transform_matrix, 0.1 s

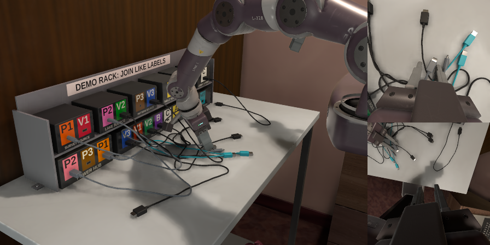R 333 -300 293, 27 11 -96, 35 -94 -1, 29. L 504 -34 20, -16 -40 -90, -79 60 -12, 35. Base. Camera 42 852 490, 48 -79 -38, -85 -52 1
right matrix: 0.899 0.345 0.269 0.333 0.328 -0.938 0.108 -0.300 0.290 -0.009 -0.957 0.293; gripper: 0.029
left matrix: -0.591 -0.790 -0.164 0.504 -0.692 0.601 -0.401 -0.034 0.416 -0.123 -0.901 0.020; gripper: 0.035
base: 0.000 0.000 0.000

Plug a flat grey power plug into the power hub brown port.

right matrix: 0.900 0.345 0.268 0.333 0.328 -0.938 0.107 -0.300 0.288 -0.008 -0.958 0.293
left matrix: -0.599 -0.776 -0.195 0.499 -0.684 0.623 -0.380 -0.032 0.416 -0.095 -0.904 0.019
